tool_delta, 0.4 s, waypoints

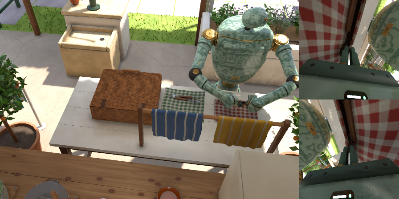R 534 1438 1337, 10 71 70, -10 71 -70, 7. L 691 1440 1311, 9 71 70, 9 -71 70, 7. Base. Camera 1474, 0 73 68, 100 0 0

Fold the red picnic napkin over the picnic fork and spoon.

R500506491500500500501 L500494489501501501501 B500500500
